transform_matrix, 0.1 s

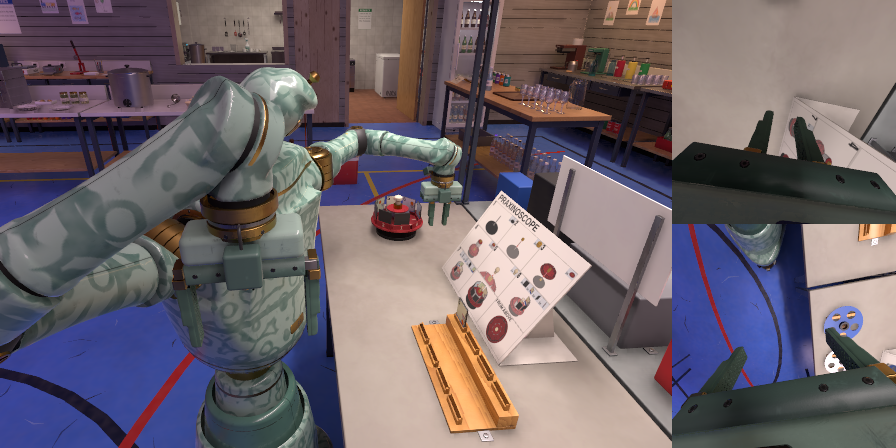R 322 -374 420, 2 0 -100, 85 53 1, 110. L 361 511 168, 1 0 -100, 88 47 1, 30. Base. Camera 545 -661 715, -37 82 -44, 91 41 0
right matrix: -0.532 0.847 0.016 0.322 0.847 0.532 0.002 -0.374 -0.007 0.015 -1.000 0.420; gripper: 0.110
left matrix: -0.467 0.884 0.008 0.361 0.884 0.467 -0.001 0.511 -0.004 0.007 -1.000 0.168; gripper: 0.030
base: 0.000 0.000 0.000

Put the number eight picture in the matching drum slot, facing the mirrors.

right matrix: -0.532 0.847 0.016 0.323 0.847 0.532 0.003 -0.374 -0.007 0.015 -1.000 0.420
left matrix: -0.466 0.885 0.002 0.390 0.885 0.466 -0.009 0.449 -0.009 -0.003 -1.000 0.167
